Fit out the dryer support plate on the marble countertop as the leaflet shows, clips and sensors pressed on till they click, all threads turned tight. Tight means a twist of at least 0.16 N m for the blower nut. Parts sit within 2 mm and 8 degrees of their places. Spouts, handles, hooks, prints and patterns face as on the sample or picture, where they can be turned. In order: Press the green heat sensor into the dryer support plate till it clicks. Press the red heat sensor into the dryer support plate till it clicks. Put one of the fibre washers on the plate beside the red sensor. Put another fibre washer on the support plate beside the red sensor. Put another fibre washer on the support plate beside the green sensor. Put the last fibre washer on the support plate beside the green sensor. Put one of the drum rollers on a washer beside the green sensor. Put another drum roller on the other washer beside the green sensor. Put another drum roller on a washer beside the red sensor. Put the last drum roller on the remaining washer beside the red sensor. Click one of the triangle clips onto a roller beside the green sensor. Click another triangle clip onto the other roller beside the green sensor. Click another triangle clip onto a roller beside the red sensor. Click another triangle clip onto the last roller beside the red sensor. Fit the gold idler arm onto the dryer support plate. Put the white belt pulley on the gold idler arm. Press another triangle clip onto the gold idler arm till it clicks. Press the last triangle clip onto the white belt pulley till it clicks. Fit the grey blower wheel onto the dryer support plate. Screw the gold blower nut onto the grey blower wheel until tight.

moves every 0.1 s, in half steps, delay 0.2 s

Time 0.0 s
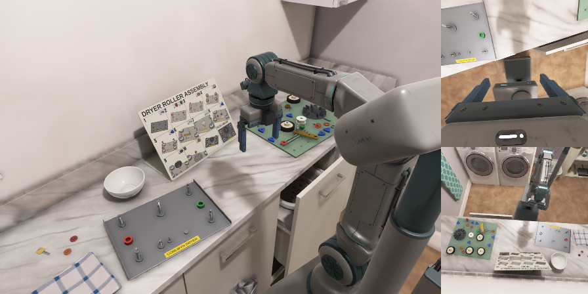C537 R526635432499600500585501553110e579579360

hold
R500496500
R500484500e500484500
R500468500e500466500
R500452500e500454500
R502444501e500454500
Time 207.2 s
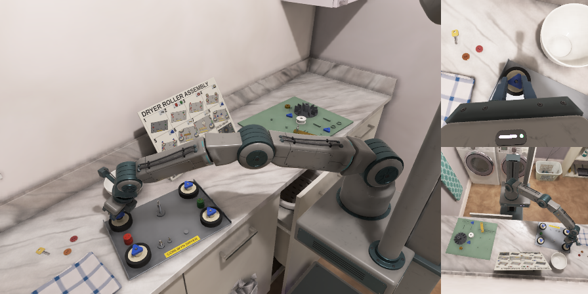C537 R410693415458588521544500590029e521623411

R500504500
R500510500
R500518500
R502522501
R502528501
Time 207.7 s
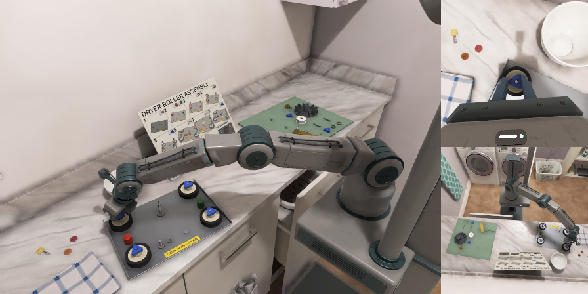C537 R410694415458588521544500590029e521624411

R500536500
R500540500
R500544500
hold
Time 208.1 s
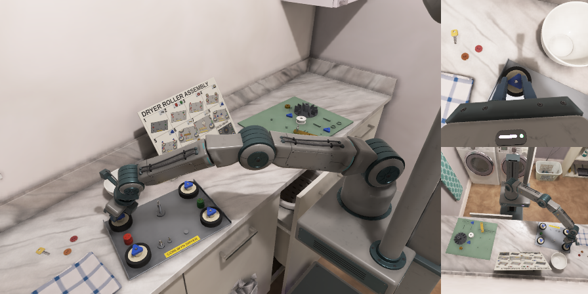C537 R410695415456587521544500590029e521624411

hold
R500528500
R500514500
R500504500
R500496500499500497500
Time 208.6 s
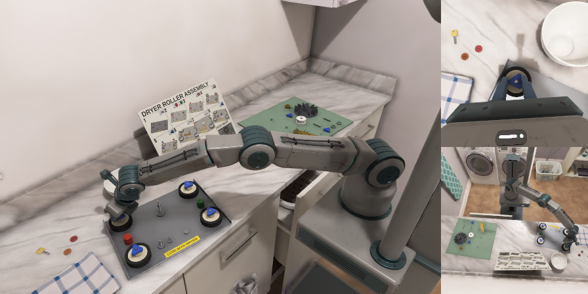C537 R410695415456587521544500590029e521624411

R500494500
hold
hold
R500496500500500500510
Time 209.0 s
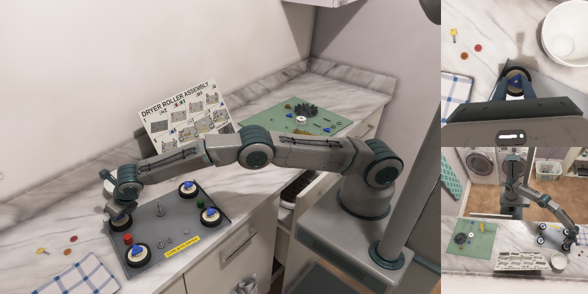C537 R410695415457588521544500590029e521623411

R500494500
R504478502
R509460509
R538456528499502497500
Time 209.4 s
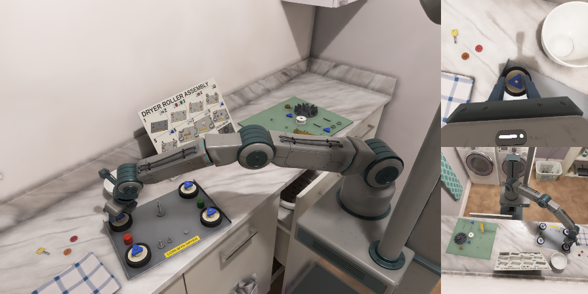C537 R410694415457588521544500590039e521623411

R571466550498502495500
R593482565498500495500
R598494569496500494500
R600502570496500494500
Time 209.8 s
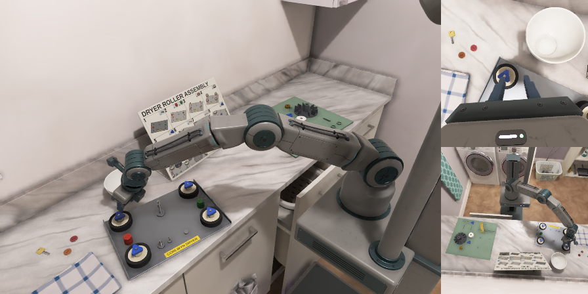C537 R419686422459589520545500589039e526609413

R598502569497502492500
R601500568497502492500
R601502568497502492500
R600502570497500492500
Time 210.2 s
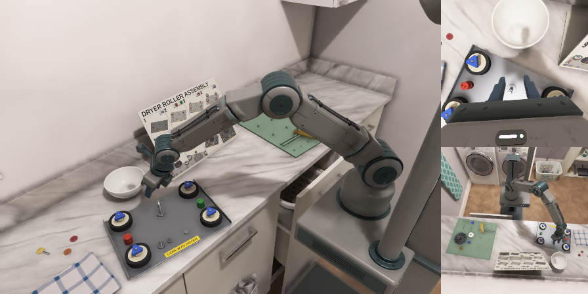C537 R439686436463591519545500589039e537590420

R598500569496500494500
R598500569496502494500
R599502567497502492500
R597502567497500492500
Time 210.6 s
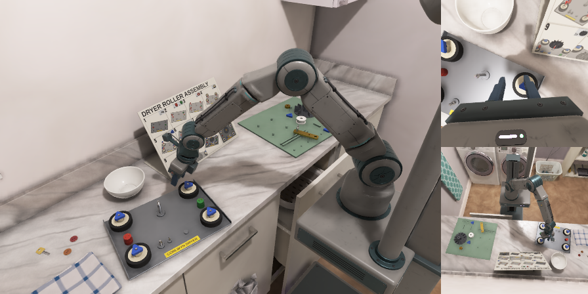C537 R457686448466592517545500589039e547579429

R596500568496500494500
R597500571496502494500
R598500569497502492500
R597500567497500492500
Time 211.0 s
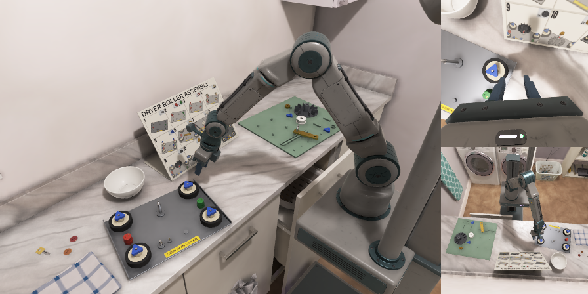C537 R479686464470594515546501589039e558571438

R599500567496500494500
R598500569496502494500
R598500569496502494500
R596500568497500492500
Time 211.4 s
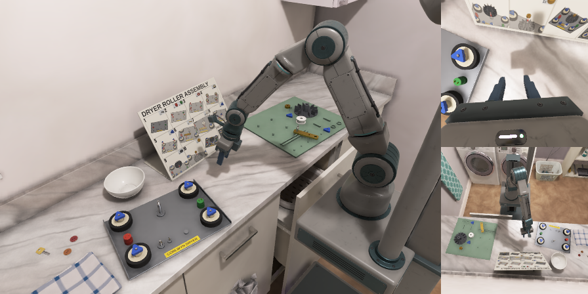C537 R496686476474596513546500589039e569566446

R597502567497500492500
R597500567496500494500
R596500568496502494500
R598500569496502494500
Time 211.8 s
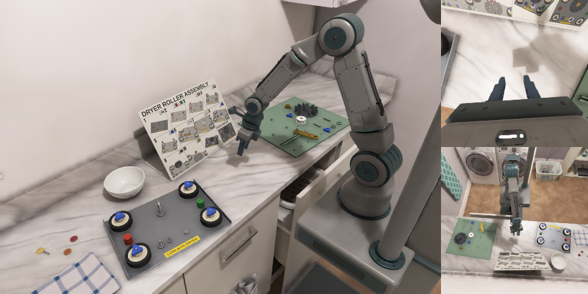C537 R516686490478597511547500588039e580564453

R598500569498502495500
R596500568498500495500
R596500568497500492500
R596500568497502492500
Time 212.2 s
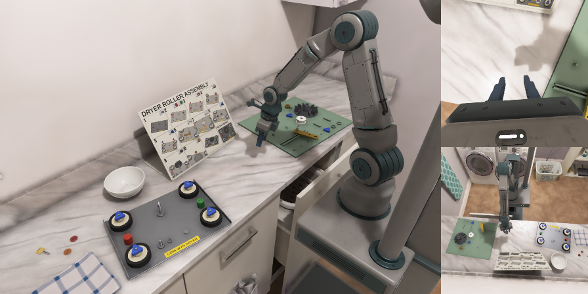C537 R539686506482598509547501588039e590563459

R596500568496502494500
R599500567496500494500
R598500569496500494500
R596500568499502493500
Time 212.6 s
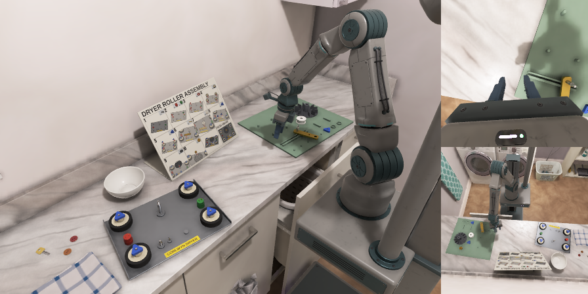C537 R558686520487599506548501588039e598563464

R596500568499502493500
R596500568496500494500
R593502567496500494500
R571514552
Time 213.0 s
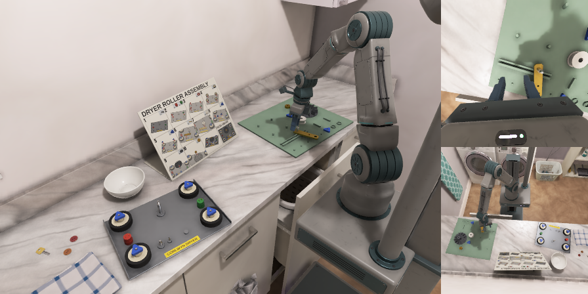C537 R578686534491599505548500588039e605566471

R547524532500502496500
R522526514
R508518506
R499508502
